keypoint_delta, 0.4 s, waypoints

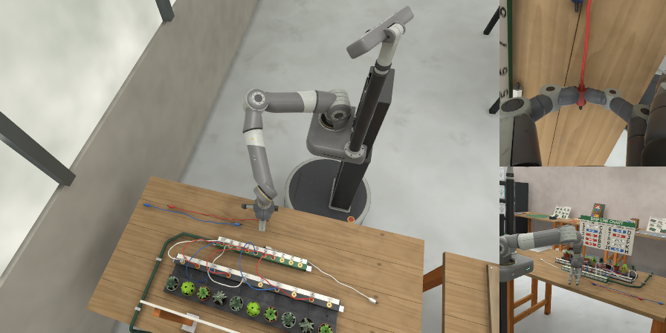R -78 1503 564, -11 99 -7, 8 8 99, 5, tips 0 -17 158, 30 113 167, 0 12 160, -30 111 168. Base. Camera 1547, -8 86 50, 100 9 0

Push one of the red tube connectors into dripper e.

R557439494450479469437482457t500510494i500501499m500484491r500496503 B500500500
